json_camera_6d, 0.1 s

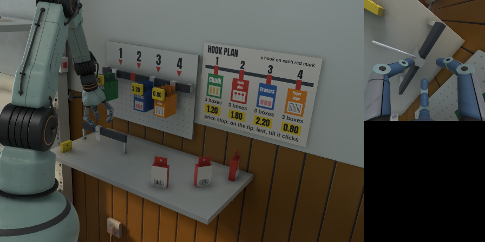R -340 -5 1485, 10 83 55, 53 -51 67, 56, tips 0 -36 147, 31 18 147, -31 18 147. Base. Camera 626, 6 -94 -34
{"arm": {"position": [-0.340, -0.005, 1.485], "rotation": [-0.840, -0.226, 0.493, 0.533, -0.513, 0.673], "gripper": 0.056, "thumb": [0.000, -0.036, 0.147], "index": [0.031, 0.018, 0.147], "middle": [-0.031, 0.018, 0.147]}, "base": [0.000, 0.000, 0.000]}

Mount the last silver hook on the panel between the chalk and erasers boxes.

{"arm": {"position": [-0.338, 0.010, 1.495], "rotation": [-0.842, -0.225, 0.490, 0.530, -0.514, 0.674], "gripper": 0.052, "thumb": [0.000, -0.035, 0.147], "index": [0.030, 0.017, 0.147], "middle": [-0.030, 0.017, 0.147]}, "base": [0.000, 0.000, 0.000]}
